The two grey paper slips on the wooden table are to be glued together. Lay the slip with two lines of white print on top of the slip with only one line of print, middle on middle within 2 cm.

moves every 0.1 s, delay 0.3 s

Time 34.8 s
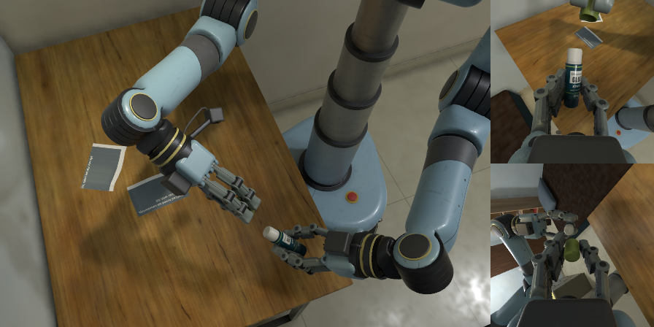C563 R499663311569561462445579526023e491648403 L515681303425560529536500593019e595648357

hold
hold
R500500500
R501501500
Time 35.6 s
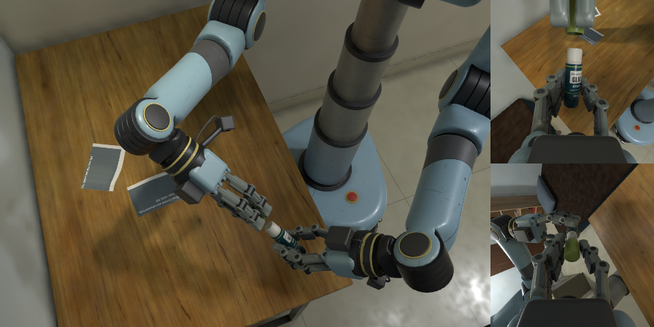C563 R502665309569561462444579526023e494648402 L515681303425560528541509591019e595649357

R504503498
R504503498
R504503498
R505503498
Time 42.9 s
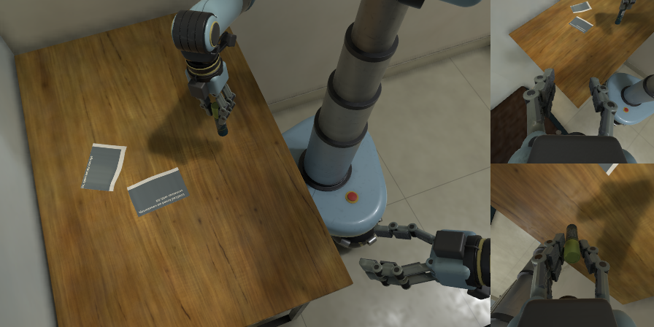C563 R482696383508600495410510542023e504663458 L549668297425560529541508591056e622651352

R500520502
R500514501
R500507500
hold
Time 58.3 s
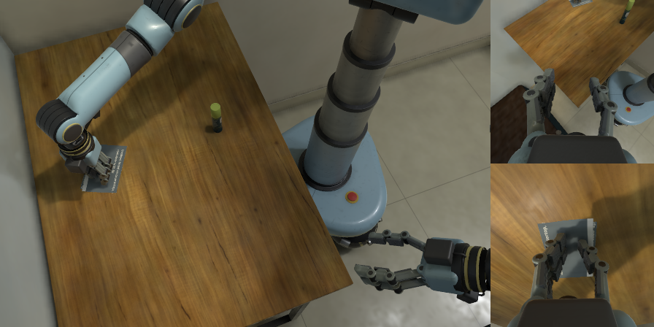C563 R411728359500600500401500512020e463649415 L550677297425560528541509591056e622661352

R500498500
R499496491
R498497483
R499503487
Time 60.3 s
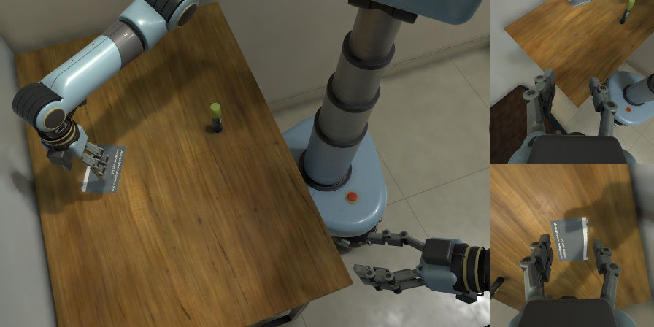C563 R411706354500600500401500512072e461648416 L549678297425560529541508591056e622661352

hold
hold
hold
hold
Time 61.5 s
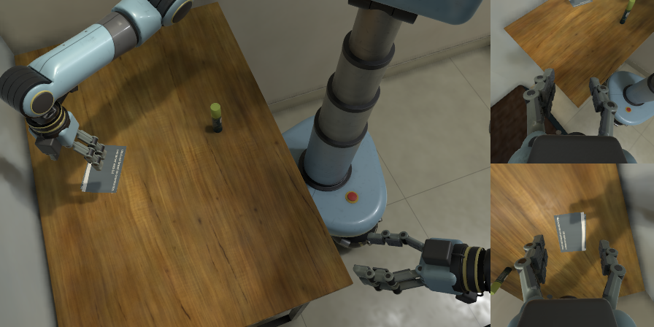C563 R410698354500600500401500512080e459647417 L549678297425560528541508591056e622661352

hold
hold
hold
hold
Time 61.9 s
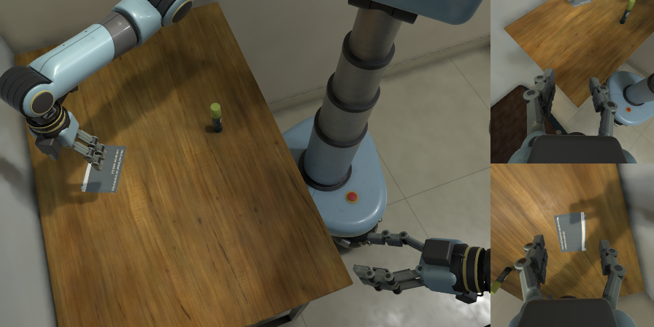C563 R410698354500600500401500512080e459647417 L549678297425560528541508591056e622661352

done
